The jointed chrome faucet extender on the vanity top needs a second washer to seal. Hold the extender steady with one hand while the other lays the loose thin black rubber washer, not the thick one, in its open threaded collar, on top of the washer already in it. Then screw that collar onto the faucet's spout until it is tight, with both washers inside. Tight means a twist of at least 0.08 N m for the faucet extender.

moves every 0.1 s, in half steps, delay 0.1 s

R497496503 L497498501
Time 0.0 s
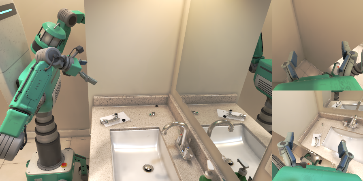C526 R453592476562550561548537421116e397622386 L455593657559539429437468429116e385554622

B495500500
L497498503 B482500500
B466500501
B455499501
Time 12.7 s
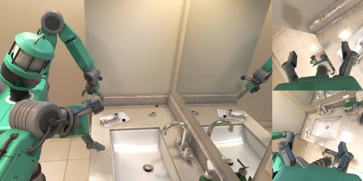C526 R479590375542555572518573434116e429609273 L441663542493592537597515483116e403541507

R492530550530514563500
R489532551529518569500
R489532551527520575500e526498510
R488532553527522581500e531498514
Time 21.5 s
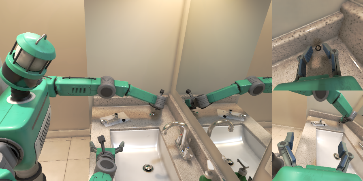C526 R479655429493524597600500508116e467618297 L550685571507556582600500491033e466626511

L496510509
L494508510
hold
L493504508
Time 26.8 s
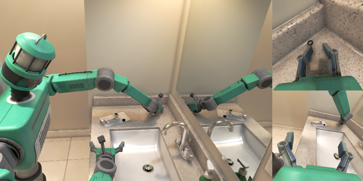C526 R479655428493524597600500508116e467618296 L551687562532556577593500462032e465610503

hold
L501486513
L506478524
L505484532
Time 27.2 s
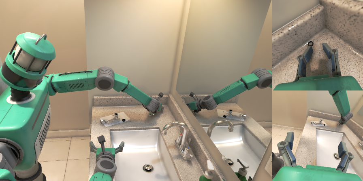C526 R479655428493524597600500508116e467618296 L552685563531556577593500462032e464610503

L504494534
L504504529
L503510520
L498512510
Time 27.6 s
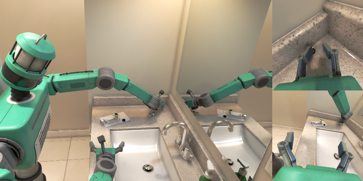C526 R479655429493524597600500508116e467618297 L553685570531556577593500462032e464612509

L497510503
L497504501
L496504499
L494504493
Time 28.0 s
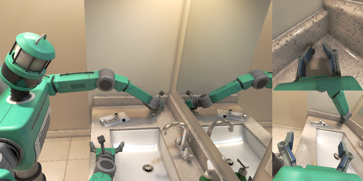C526 R478655428493524597600500508116e467618296 L554687570532556577593500462032e465614510

L490502486
L487502478
L486502475
L488504476e502502477
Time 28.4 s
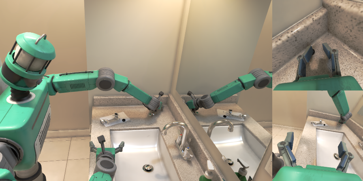C526 R478655429493524597600500508116e467618297 L552687567532555577592500462032e465612507

L487504478
L489504479
L490504481
L492504486
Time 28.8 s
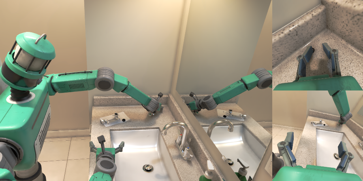C526 R478655428493524597600500508116e467618297 L551686563532555577592500462032e465610503

L492506493
hold
hold
hold
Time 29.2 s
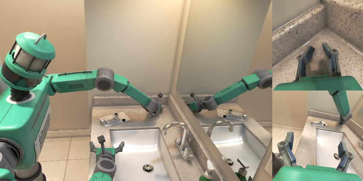C526 R478655428493524597600500508116e467618297 L551686562532555577592500462032e464609501

L495490496
L494478498495500502500
L492476503488500504500
L490484509482502508500
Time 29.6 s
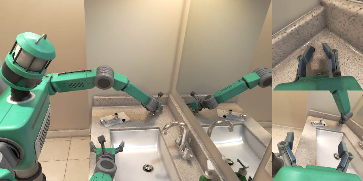C526 R479655428493524597600500508116e467618296 L550684562531557576592500462032e464607502

L488490510477502510500
L487492512472502511500
L489492513472504513500
L489492511472504513500
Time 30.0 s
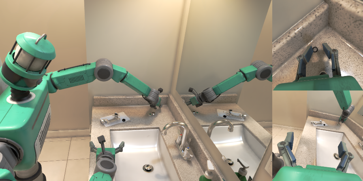C526 R479655428493524597600500508116e467618297 L548682564527572564592500460032e461601512

L490492509475502510500
L490492509479502509500
L491494507482502508500
L492496505485502505500
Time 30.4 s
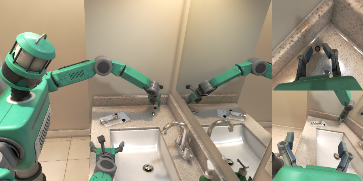C526 R479655429493524597600500508116e467618296 L547681565522584549591500458032e458599524

L492496503490502505500
L495494502492502503500
L496496500
hold
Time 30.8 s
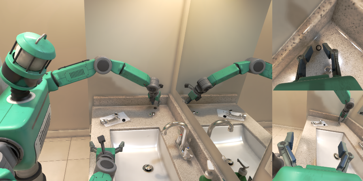C526 R478655429493524597600500508116e467618296 L546681566520588543590500457032e457600529

hold
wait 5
L498498499
hold
hold
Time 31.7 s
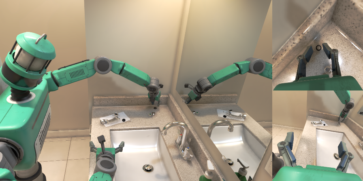C526 R478655429493524597600500508116e467618296 L546681566520588543590500457032e457600529

hold
L499508504
L500518506
L500524506
L500520504
